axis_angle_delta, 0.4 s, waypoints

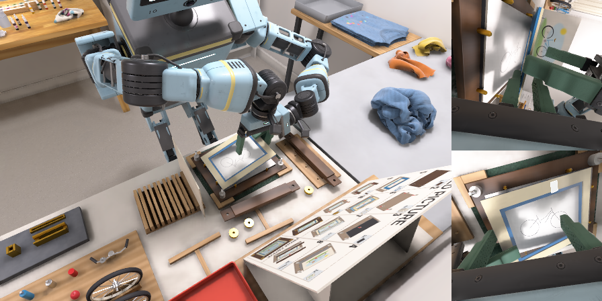R 463 55 90, 0 -15 -99, -1 -99 15, 101. L 431 91 75, 1 -96 -27, 1 -27 96, 19. Base. Camera 904 -303 706, -57 33 -75, 52 86 -1

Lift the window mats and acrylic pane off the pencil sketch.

right position: 0.0 0.0 0.1; rotation: -0.99 0.12 0.02 0.6; gripper: 10.0
left position: 0.0 0.0 0.0; rotation: 0.91 0.34 0.23 0.2; gripper: 0.7
base: 0.0 0.0 0.0
